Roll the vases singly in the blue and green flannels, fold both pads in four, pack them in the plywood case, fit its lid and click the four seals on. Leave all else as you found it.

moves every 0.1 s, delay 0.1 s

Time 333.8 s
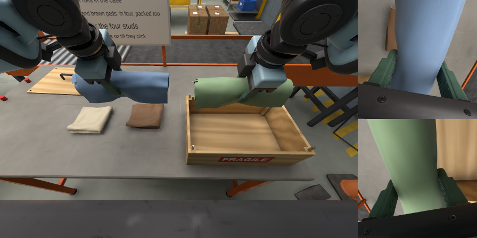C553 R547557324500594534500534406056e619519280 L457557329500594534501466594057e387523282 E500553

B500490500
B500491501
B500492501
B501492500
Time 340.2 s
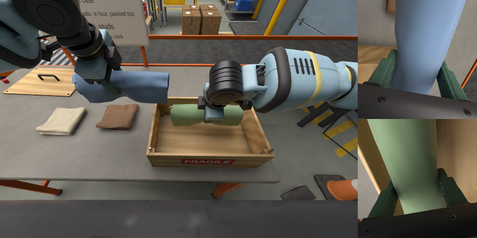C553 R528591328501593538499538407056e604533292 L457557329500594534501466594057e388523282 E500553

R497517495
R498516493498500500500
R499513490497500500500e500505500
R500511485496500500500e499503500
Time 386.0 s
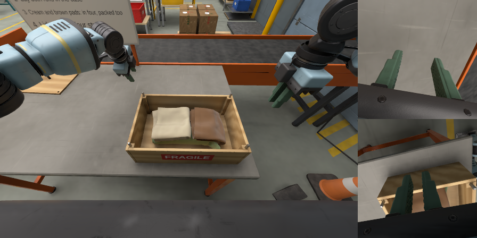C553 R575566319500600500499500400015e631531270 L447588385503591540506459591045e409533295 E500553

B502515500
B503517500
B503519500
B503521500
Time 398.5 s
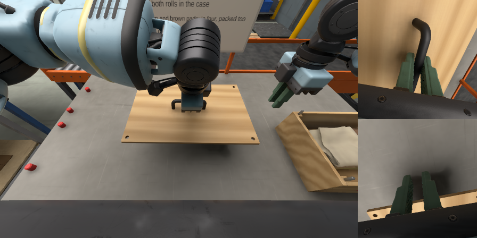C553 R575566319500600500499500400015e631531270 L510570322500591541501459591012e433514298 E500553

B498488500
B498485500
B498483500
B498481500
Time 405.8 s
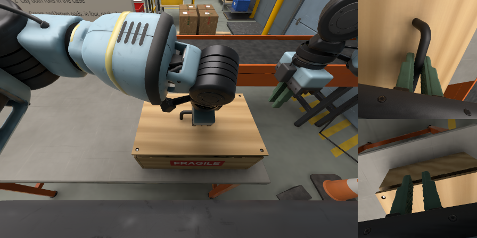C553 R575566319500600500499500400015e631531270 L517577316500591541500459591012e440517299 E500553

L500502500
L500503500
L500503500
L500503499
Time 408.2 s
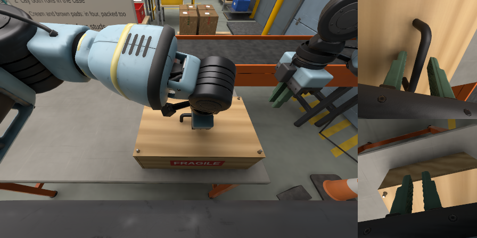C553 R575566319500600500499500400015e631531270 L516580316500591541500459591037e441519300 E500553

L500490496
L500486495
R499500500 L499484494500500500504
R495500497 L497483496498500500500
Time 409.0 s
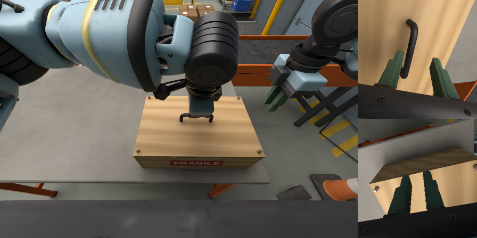C553 R568566315500600500499500400023e630531271 L513568316500594534500466594044e437514298 E500553

R471500485500500500504 L481497527490500500500
R472500486 L482499527491500500500
R471500486500499500503e486495514 L483500525492500500500e492502500
R470500487e484494515 L483500524492500500500e494502500
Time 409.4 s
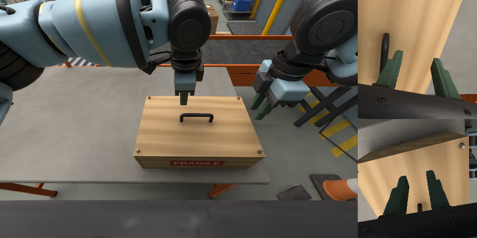C553 R554566308500600500499500400031e623530278 L504567328500598518500482598044e430518299 E500553

R470499489500500500504 L483500524493500500503
R471500491 L483503524493500500500
R471500493 L484503523493500501500
R470500494 L487503520494500501500
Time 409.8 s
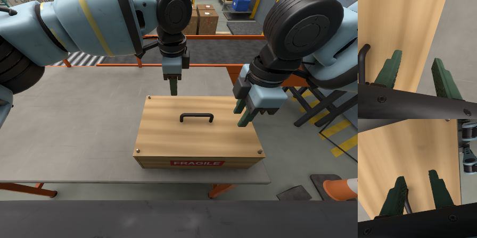C553 R543566304500600500499500400035e617529284 L498567338500600508500492600047e429520299 E500553

R470500496500500500504 L489502517495500500500
R470500497 L491502513497500500500
R469501497e473495514 L494502509498500500500
R469501497e472495513 L497502505
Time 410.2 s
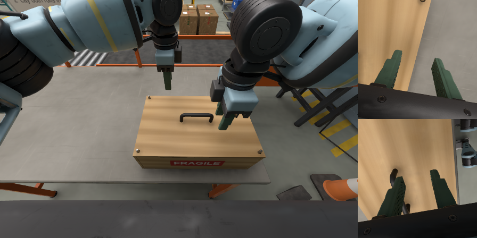C553 R529566302500600500499500400039e606528291 L493568344500600501500499600047e431522299 E500553

R469501497500500501503e474497511
R469501497
R469502498
R469504498
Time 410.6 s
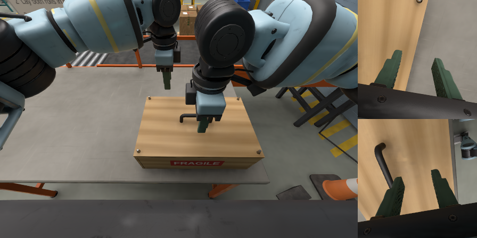C553 R513568301500600500499500400042e590527298 L493570346500600500500500600047e431523300 E500553

R468502498500500500503
R468502498
R468502499
R471502500
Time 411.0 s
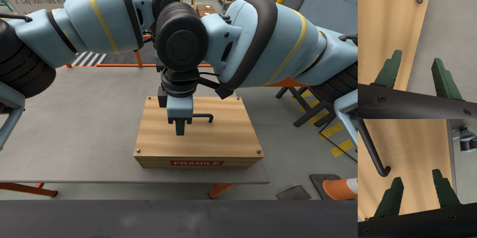C553 R501569300500600500499500400045e579527300 L493570346500600500500500600047e431523300 E500553

R477502500e477497502
R483501500e483497501
R488500500501500500500e488497500
R493499500
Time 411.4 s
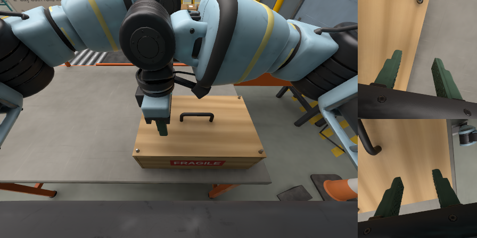C553 R492567299500600500499500400045e569525300 L493568345500600500500500600047e431522299 E500553

hold
hold
hold
L500499500
hold
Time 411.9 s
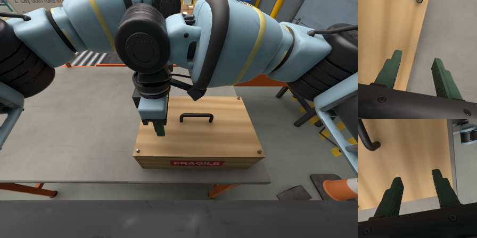C553 R490569299500600500499500400045e567525301 L493569345500600500500500600047e431522300 E500553

B500502500
B500504500
B500505500
B500506500
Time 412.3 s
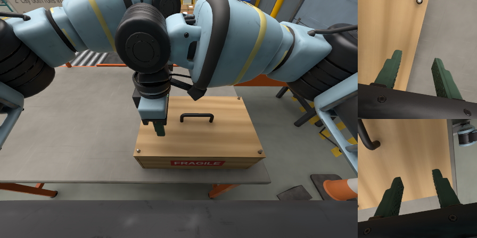C553 R490569299500600500499500400045e567525301 L493569345500600500500500600047e431522300 E500553

B500507500
B500509500
B500510501
B500511501
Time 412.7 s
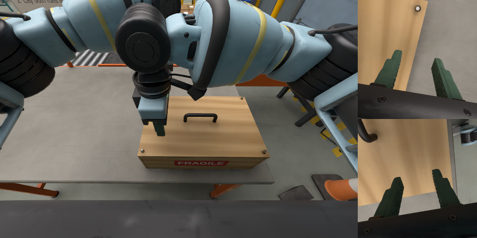C553 R490569299500600500499500400045e567525301 L493569345500600500500500600047e431522300 E500553

B500513500
B500514500
B500515500
B500517501
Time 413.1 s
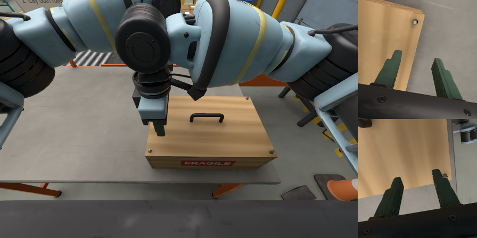C553 R490569299500600500499500400045e567525301 L493569345500600500500500600047e431522300 E500553

B500518501
B500519501
B500521500
B500522500
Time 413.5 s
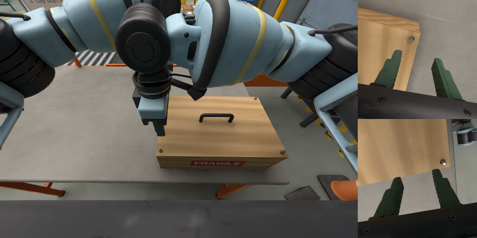C553 R490569299500600500499500400045e567525301 L493569345500600500500500600047e431522300 E500553

B500522501
B500524501
B500525501
B500526500
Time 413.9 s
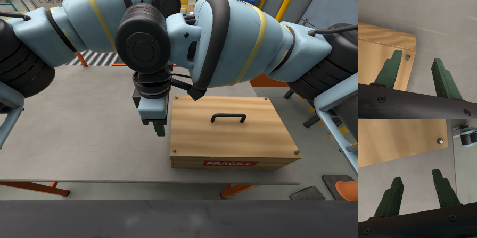C553 R490569299500600500499500400045e567525301 L493569345500600500500500600047e431522300 E500553

B500527501
B500528501
B500529501
B500531500
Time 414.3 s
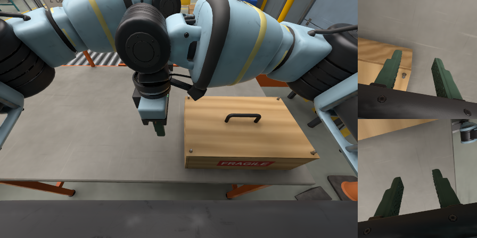C553 R490569299500600500499500400045e567525301 L493569345500600500500500600047e431522300 E500553

B500531501
B500532501
B500533501
B499533501
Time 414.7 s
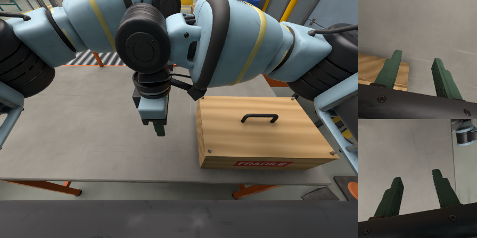C553 R490569299500600500499500400045e567525301 L493569345500600500500500600047e431522300 E500553

B499534501
B500535501
B500536501
B500537501
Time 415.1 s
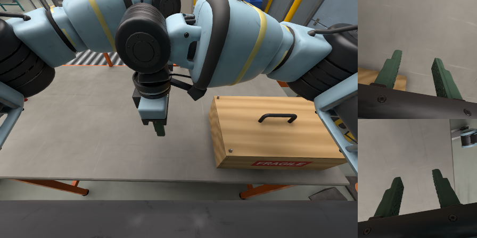C553 R490569299500600500499500400045e567525301 L493569345500600500500500600047e431522300 E500553

B500537501
B500538501
B500538501
B500538501
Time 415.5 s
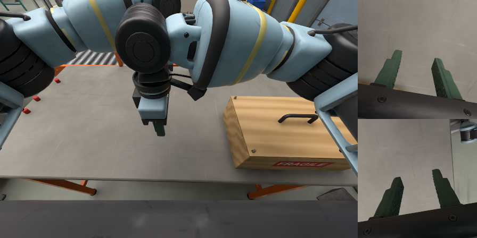C553 R490569299500600500499500400045e567525301 L493569345500600500500500600047e431522300 E500553

B500539501
B500539501
B500540501
B500540501
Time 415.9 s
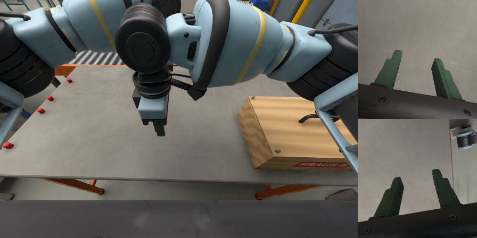C553 R490569299500600500499500400045e567525301 L493569345500600500500500600047e431522300 E500553

B500540501
B500540501
B500540501
B500541501
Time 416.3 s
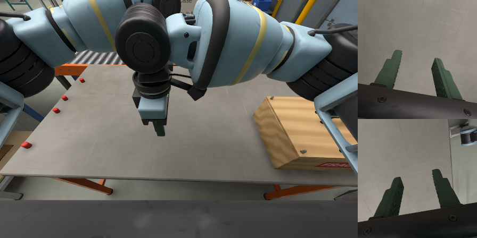C553 R490569299500600500499500400045e567525301 L493569345500600500500500600047e431522300 E500553

B500541501
B500541501
B500541501
B500540501
